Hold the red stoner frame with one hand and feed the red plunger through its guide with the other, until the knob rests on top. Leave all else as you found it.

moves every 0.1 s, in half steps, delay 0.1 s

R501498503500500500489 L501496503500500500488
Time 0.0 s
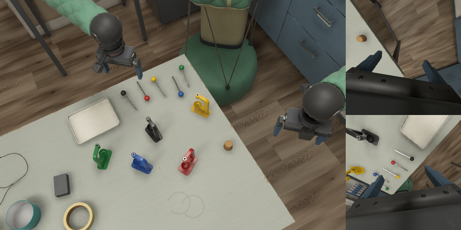C563 R442707398500600500403500526110e362667495 L576712336500600500597500474110e674671415

R503498502500498500500 L492496502503496502500
R510500499503494499477 L477496502509490504476
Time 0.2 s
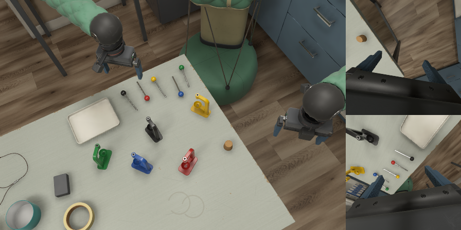C563 R443707398500600500403500525099e362667494 L575712336499600501597501476098e674671415

R517504496504488500500 L460500500517484506500
R519508496506484502489 L448502495523480508488
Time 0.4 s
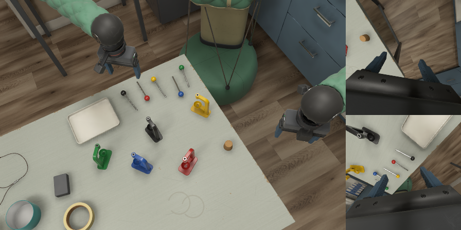C563 R444708397500600502402499521087e363667492 L571712336497600507598504481086e670672412

R521512497506484502500 L441502493528478508500
R521516497507484500489 L439500491527476510488
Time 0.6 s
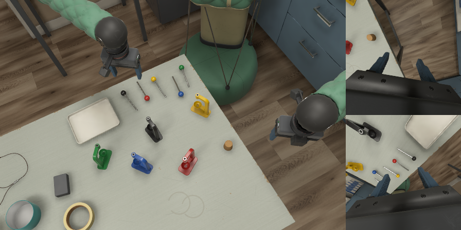C563 R447709396499600504401498515076e365668490 L565712335493598517599509490074e664673408

R520518499507484500500 L441502493527476510500e433514464
R517518499507484500488 L443506492527476510488
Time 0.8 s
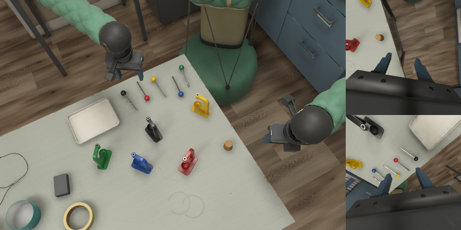C563 R449712396499600507400498509065e366669487 L558713334487596526599513500062e658674405

R516518498506482502500 L443506489527478510500
R516520498506482502489 L443506489527478510488
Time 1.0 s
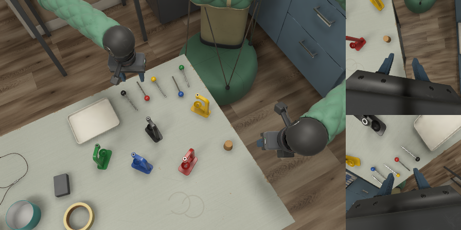C563 R451714396498599510400498502053e368669485 L552714332481592534598516510050e653676402

R516522498506484502500 L441508488527476510500
R513522499507484500500 L443510489527476510500
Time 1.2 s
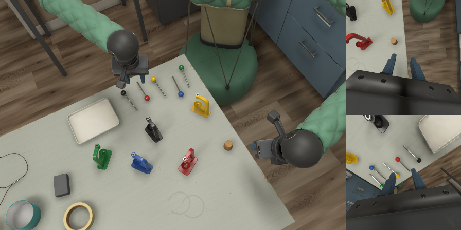C563 R452717395497599512400497496042e369670482 L546715331475587542596518521038e647679400

R513522499507484500500 L443512489527476510500e438530479
R512524500506484502500e518512471 L443512489527476510500
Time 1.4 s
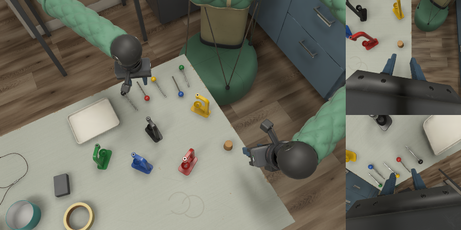C563 R453719395496599515401497490042e370672480 L540717329468582548593519531038e642682398

R512524500508484503500e518508471 L443510489527476510500e438536479
R512520500507482500500e517508473 L443510492526476512500
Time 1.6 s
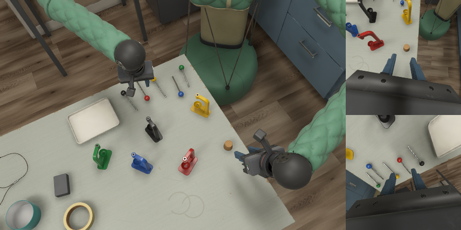C563 R455722394494598517401497484042e372672478 L533717328460575553589519541038e637684396

R511528502507482500500 L444522495527476510500
R507524500506484502500 L444516495527476510500
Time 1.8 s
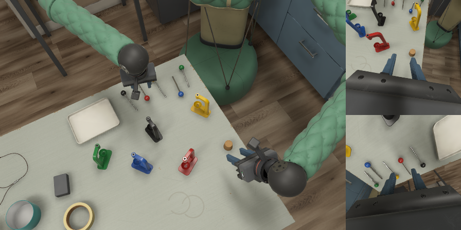C563 R456725394493598519403498477042e373673476 L527720327453568556585517551038e633688395

R506526502506484502500 L443518499527476510500
R505526503507484500500 L444520502527476510500
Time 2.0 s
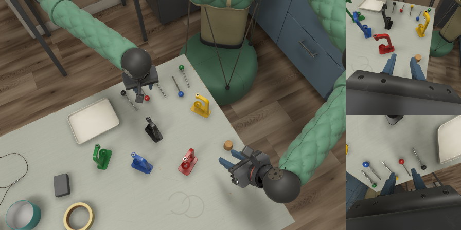C563 R456728394491597521404498471042e374674475 L521722326445560558579514559038e630693394

R505524503507484500500 L444520506527476510500
R502524504506484502500 L447520511527476510500
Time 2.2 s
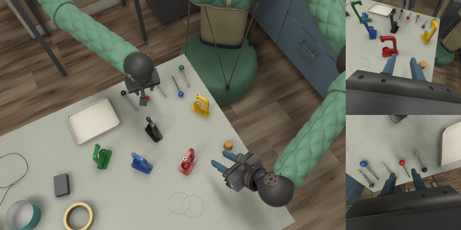C563 R457731394490597524406499465042e375676473 L515725326438553559573511567038e628698394

R502524504506482502500 L452520515527476510500e477566502
R502520504506484502500 L460516514524478511500e481576507
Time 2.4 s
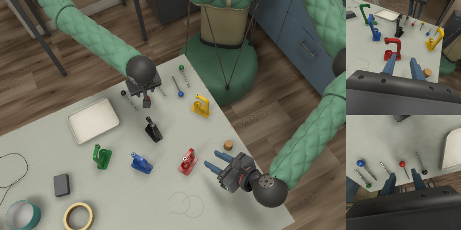C563 R457734395488596525409499459042e376677472 L510727328432544558567506574038e628704395

R500514504506488502500 L470512514521482509500e483570508
R500510504504492500500 L480508513515486507500e484558506
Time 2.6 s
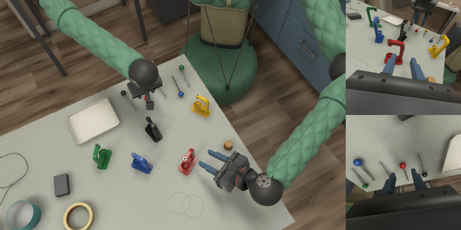C563 R457736395486595527411500455042e376678471 L506729329426538556561502579038e628711396

R501506503 L487504508508492503500
R501502503500498500500 L494500506
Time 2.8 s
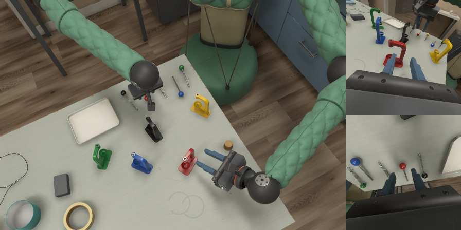C563 R457737395486595527412500453042e377678471 L505730330424535555559500581038e629714397

L497498505
hold
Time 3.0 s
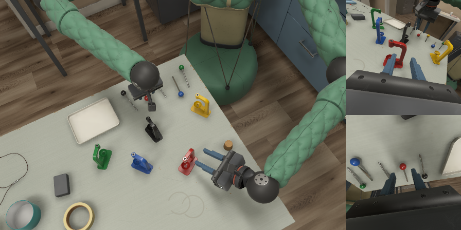C563 R457738395485595527412500453042e377679471 L504730330424535555558499581038e629714397

hold
hold
hold
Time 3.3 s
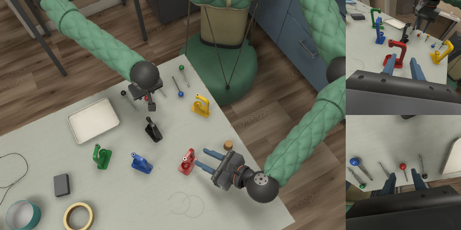C563 R457738395485595527412500453042e377679471 L504730330424535555558499581038e629714397

hold
R501494503 L501494503
hold
R501494503 L501494503
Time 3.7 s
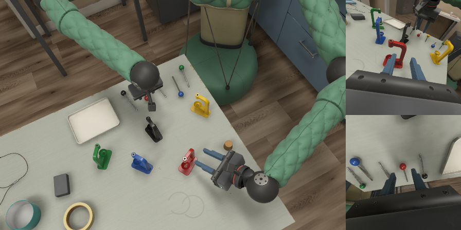C563 R457737395485595527412500453042e377678471 L504730330424535555558499581038e629714397

hold
hold
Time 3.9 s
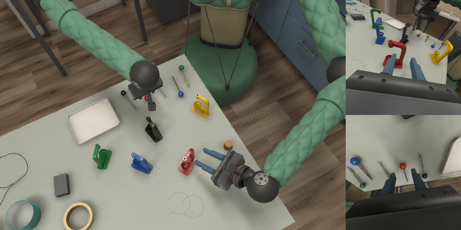C563 R457737395485595527412500453042e377678471 L504730330424535555558499581038e629714397

R500510504 L491502511
R500524504 L479506517499500502500
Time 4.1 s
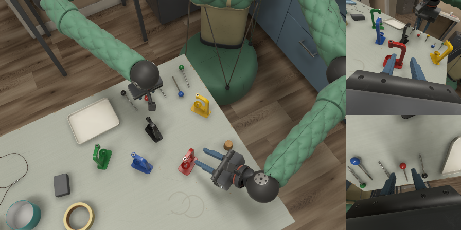C563 R457737395485595527412500453042e376679471 L504730330424535555558499581038e629714397

R497532505 L471510522
R497532505500498500500 L470510521
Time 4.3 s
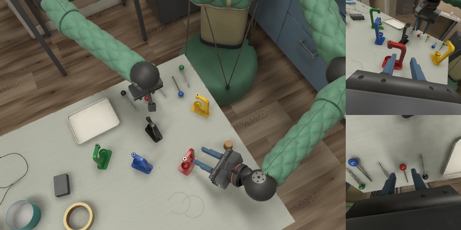C563 R457741396485595527412500453042e376681471 L501731332424534555558500581038e628716397

R498528506 L473510520
R501522506 L479508517
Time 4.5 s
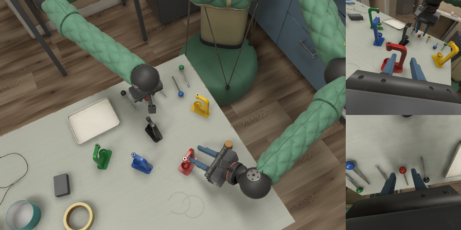C563 R456744396485595527412500452042e376682471 L498733334424534555558500581038e627717397

R500512504 L489504514
R501506503 L495500508
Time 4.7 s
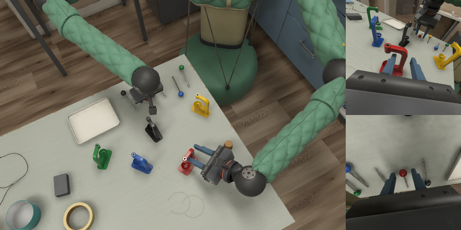C563 R456747396485595527412500452042e376683471 L496734336424534555558500581038e627718397

R501502503
Re509498489
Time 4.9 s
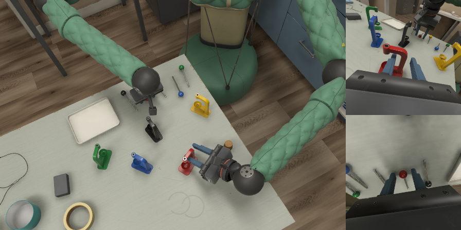C563 R456747396485595527412500452042e376684471 L496734336424534555558500581038e627718397

R501498503500500500460 L501498503500500500462
R502496501500500500460
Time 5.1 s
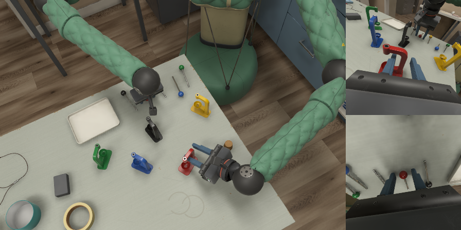C563 R456748397485595527412500452042e376682472 L495734336424534555558500581038e627718397

R502496501500500500460
R502496501500500500474
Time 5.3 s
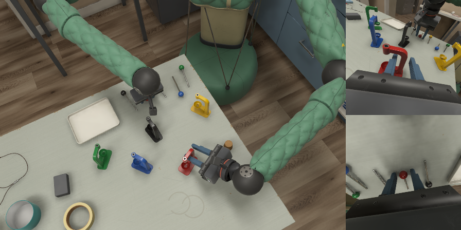C563 R456748396485595527412500452020e376682471 L495734337424534555558500581013e627718397

hold
hold
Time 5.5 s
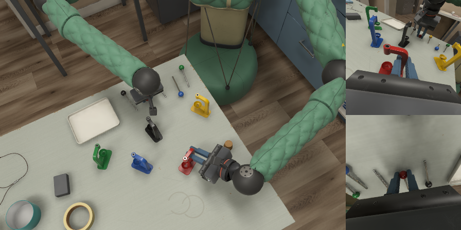C563 R456747396485595527412500452020e376682471 L495734337424534555558500581013e627718397

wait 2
R502474501498500499500
R500450500497500498500
